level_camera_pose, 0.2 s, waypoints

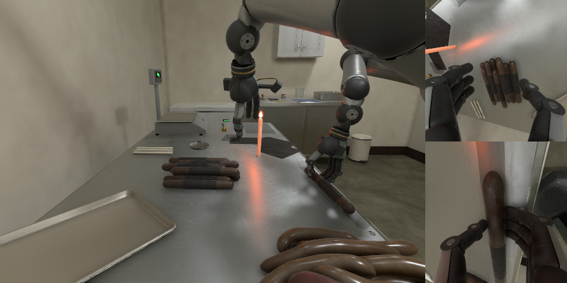R 369 345 708, -33 95 -1, 94 33 3, 28, tips 0 -23 144, 23 23 147, 0 23 146, -23 22 146. L 92 131 632, 10 92 38, -37 39 -84, 79, tips 0 50 145, 23 -47 147, 0 -47 147, -23 -47 147. Camera 370, 0 29 96, 100 1 0
R592586427467595499594533503028t500500500i500500500m500500500r500500500 L523533408510592538463539416079t500500500i500500500m500500500r500500500

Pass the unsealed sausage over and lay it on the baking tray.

R592583427467595499595533502014t500531484i500480493m500481493r500481493 L523533408509592538464538415069t500494500i500505500m500505500r500505500
